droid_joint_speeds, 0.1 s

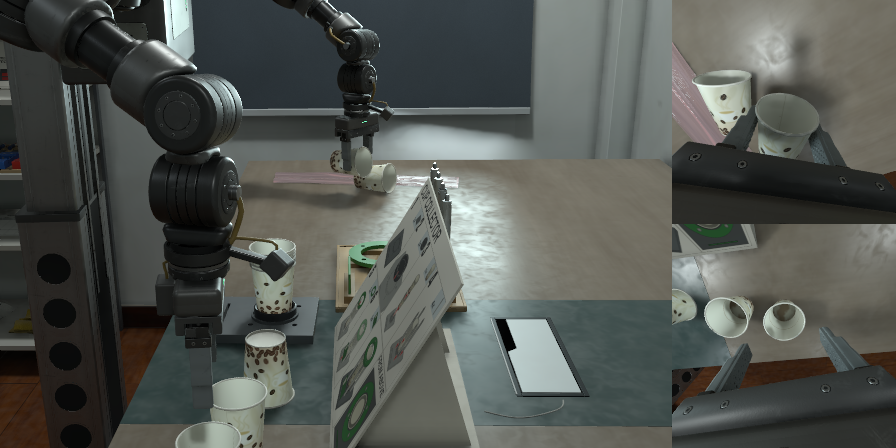R joints 75 95 -106 78 -60 7 -109, 238 -748 177, -1 0 -100, 6 -100 0, 90. L joints 80 51 -119 87 -53 -5 -100, 482 434 93, 0 0 -100, -73 -68 0, 62. Torso joints 846. Base. Camera 352 -1556 625, 4 94 -33, 100 -4 -1

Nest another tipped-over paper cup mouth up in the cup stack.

[0.00, 0.00, 0.00, 0.00, 0.00, 0.00, 0.00, 0.19, 0.02, 0.03, 0.02, 0.09, -0.01, -0.01, 0.04, 0.44, 0.001, 0.000, 0.000, 0.00]
